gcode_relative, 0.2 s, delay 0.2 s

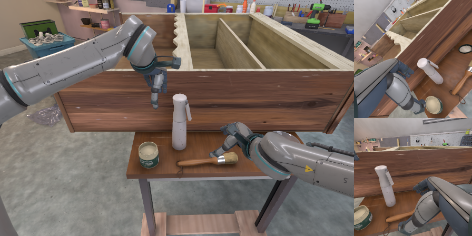R 572 99 199, 10 65 -75, 99 -4 10, 91, tips 15 -6 122, 21 100 120, 4 101 123, -13 101 119, -28 99 100. L 572 300 306, -1 0 -100, -97 -25 1, 74, tips 15 -3 122, 21 -92 122, 4 -92 123, -12 -93 119, -28 -92 103. Camera 129 36 616, 72 33 -61, 42 -91 0

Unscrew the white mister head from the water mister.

T1 G91 G1 X14.2 Y16.5 Z-12.1 A7.3 B-0.2 C-2.9 S91.3
T2 G91 G1 X20.3 Y-3.1 Z-1.7 A0.0 B0.3 C-0.4 S73.8
